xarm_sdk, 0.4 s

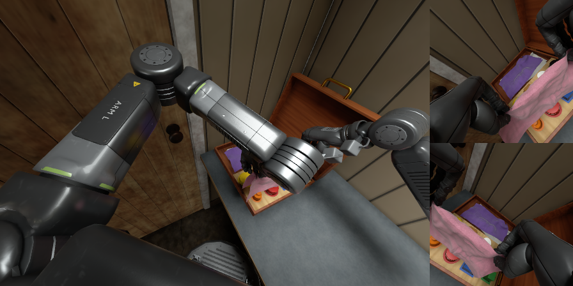R 448 -160 1028, -4 3 -100, 68 73 0, 0, tips 14 34 123, 19 46 124, 4 45 124, -13 47 121, -28 49 109. L 346 -29 1026, 2 -5 -100, -89 -45 0, 0, tips 15 -32 124, 21 -45 124, 6 -46 125, -13 -47 121, -28 -49 110. Base. Head 18 48. Camera 73 23 1432, 63 21 -75, 31 -95 -1
right.set_servo_cartesian([447.5, -160.0, 1027.7, -179.8, -3.0, 136.9])
right.set_gripper_position(0)
right.move_thumb(13.7, 34.1, 123.2)
right.move_index(19.3, 45.7, 123.9)
right.move_middle(3.5, 44.8, 124.4)
right.move_ring(-12.8, 47.2, 121.2)
right.move_little(-27.7, 48.8, 109.3)
left.set_servo_cartesian([346.5, -28.7, 1026.3, 179.8, -3.3, -63.3])
left.set_gripper_position(0)
left.move_thumb(15.0, -31.6, 124.3)
left.move_index(20.8, -45.1, 123.7)
left.move_middle(5.5, -45.9, 124.7)
left.move_ring(-12.8, -47.5, 121.2)
left.move_little(-27.6, -49.3, 109.6)
base.move(0.0, 0.0, 0.0)
head.move(18.1, 48.1)

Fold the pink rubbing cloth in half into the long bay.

right.set_servo_cartesian([447.5, -160.1, 1027.8, -179.9, -3.0, 136.9])
right.move_thumb(17.1, 53.9, 115.7)
right.move_index(19.3, 35.3, 119.6)
right.move_middle(4.9, 40.9, 121.7)
right.move_ring(-12.8, 47.1, 121.1)
right.move_little(-27.7, 48.7, 109.4)
left.set_servo_cartesian([346.6, -28.6, 1026.3, 179.9, -3.2, -63.3])
left.move_thumb(17.4, -55.2, 116.1)
left.move_index(19.4, -35.2, 118.8)
left.move_middle(5.2, -40.4, 121.3)
left.move_ring(-12.8, -47.7, 121.6)
left.move_little(-27.7, -49.7, 109.6)
base.move(4.3, 1.3, 5.9)
